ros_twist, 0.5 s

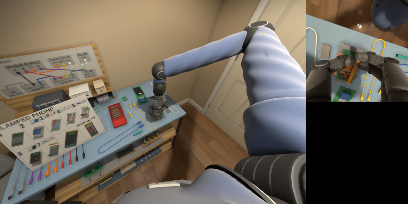R 596 -185 73, 1 -1 -100, -49 87 -1, 0, tips 0 -12 159, 15 5 157, -15 13 161. Base. Head -15 45. Camera 135 -26 696, 68 -17 -71, -25 -97 0

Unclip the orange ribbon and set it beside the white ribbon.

twist: {linear: {x: 0.188, y: -0.014, z: 0.007}, angular: {x: 0.00, y: 0.00, z: 0.02}}
gripper: {position: 0.000}
thumb: {thumb_x: 0.000, thumb_y: -0.001, thumb_z: 0.002}
index: {index_x: 0.000, index_y: 0.001, index_z: 0.002}
middle: {middle_x: 0.000, middle_y: 0.002, middle_z: 0.000}
cmd_vel: {linear: {x: 0.000, y: 0.000}, angular: {z: 0.000}}
head: {pan: 0.00, tilt: 0.00}
